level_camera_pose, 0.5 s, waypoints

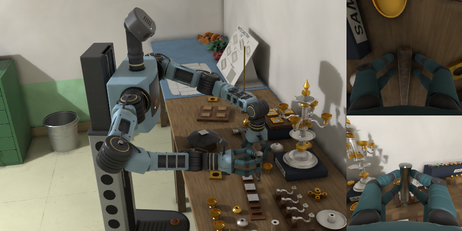R 238 795 1202, 99 0 -12, -12 1 -99, 15, tips 18 -13 130, 19 18 130, -19 16 131, -19 -14 130. L 287 951 1489, 0 100 5, -99 0 -12, 41, tips 19 29 131, 19 -29 131, -19 -29 131, -19 29 131. Base. Camera 967, -3 45 89, 100 6 0
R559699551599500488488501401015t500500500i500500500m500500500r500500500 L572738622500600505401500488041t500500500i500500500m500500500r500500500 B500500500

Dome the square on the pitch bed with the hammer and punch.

R559699551599499490490501401000t500527485i500456468m500456467r500542466 L572738622499600506401500488024t500491500i500509500m500509500r500491500
